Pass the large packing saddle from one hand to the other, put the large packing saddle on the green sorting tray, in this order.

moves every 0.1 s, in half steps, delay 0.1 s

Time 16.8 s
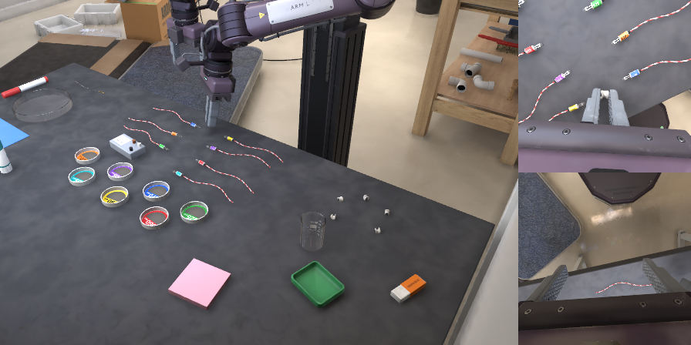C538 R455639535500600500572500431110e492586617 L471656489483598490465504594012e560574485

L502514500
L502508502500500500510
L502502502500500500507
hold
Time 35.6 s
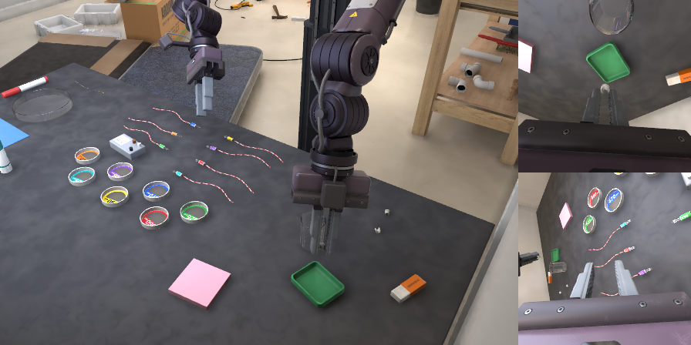C538 R472635466503566425455568558030e445584592 L527642369491592462600508497012e566542454

R500530504e498538496 L502528504e492540501
R500520504e498534496 L502518504e496532500
hold
hold
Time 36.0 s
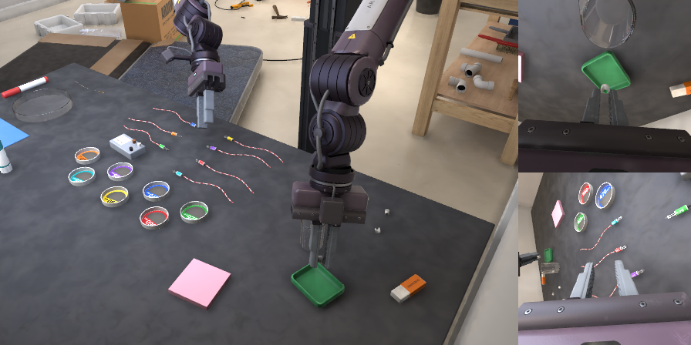C538 R472641466503566425455568558030e444590593 L527648370491592461600508497012e568548454

hold
hold
hold
L500506502
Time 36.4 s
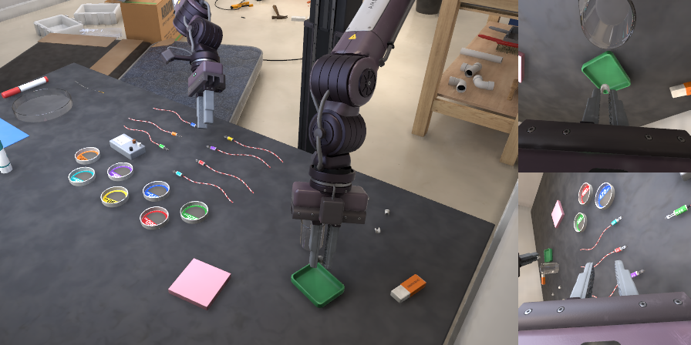C538 R472641466503566425455568558030e444590593 L527647370491592461600508497012e567548454

L500516502
L498528502
L498536502
L500532502
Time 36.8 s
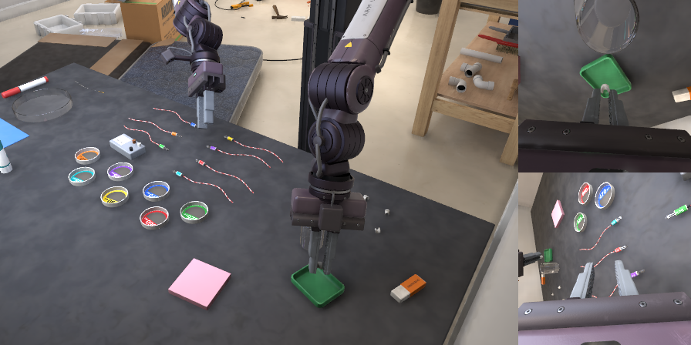C538 R472641466503566425455568558030e444590593 L526652369491592462600508497012e561553456

L500522504
L501512506
L501504508
L503500508
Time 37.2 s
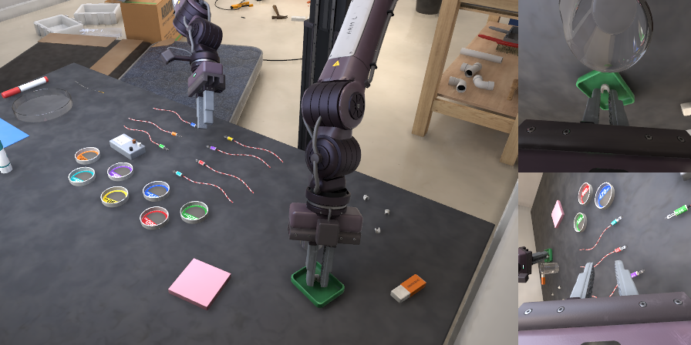C538 R472641466503566425455568558030e444590593 L526657368491592461600508497012e556557458

hold
hold
L503500508500500500510
L503500508500500500507
hold
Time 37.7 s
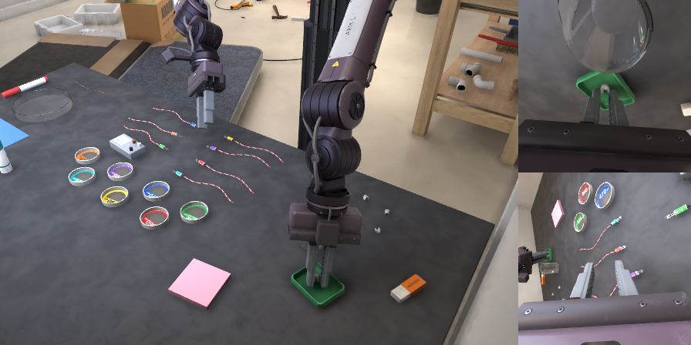C538 R472641466503566425455568558030e445590592 L526657368491592461600509498012e556557458

hold
hold
hold
L501490506
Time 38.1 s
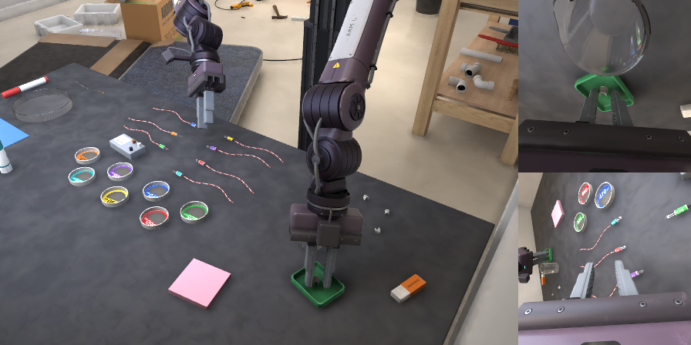C538 R472641466503566425455568558030e444590592 L526658368491592461600508498019e556557458

L501484506
L501474506500500500500
L503462508
L503448510500500500532
